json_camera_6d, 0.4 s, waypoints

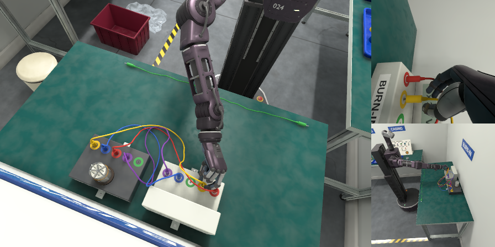R 55 165 605, -45 83 31, 62 55 -56, 16, tips 12 25 104, 20 54 105, 5 54 105, -8 33 54, -19 33 47. Base. Camera 713, 6 -44 -90
{"arm": {"position": [0.055, 0.165, 0.605], "rotation": [0.637, 0.057, 0.769, 0.624, 0.549, -0.556], "gripper": 0.016, "thumb": [0.012, 0.025, 0.104], "index": [0.020, 0.054, 0.105], "middle": [0.005, 0.054, 0.105], "ring": [-0.008, 0.033, 0.054], "little": [-0.019, 0.033, 0.047]}, "base": [0.000, 0.000, 0.000]}

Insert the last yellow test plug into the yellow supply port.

{"arm": {"position": [0.055, 0.165, 0.606], "rotation": [0.639, 0.056, 0.768, 0.621, 0.551, -0.557], "gripper": 0.008, "thumb": [0.013, 0.029, 0.104], "index": [0.020, 0.048, 0.105], "middle": [0.005, 0.049, 0.105], "ring": [-0.008, 0.034, 0.055], "little": [-0.017, 0.033, 0.050]}, "base": [0.000, 0.000, 0.000]}
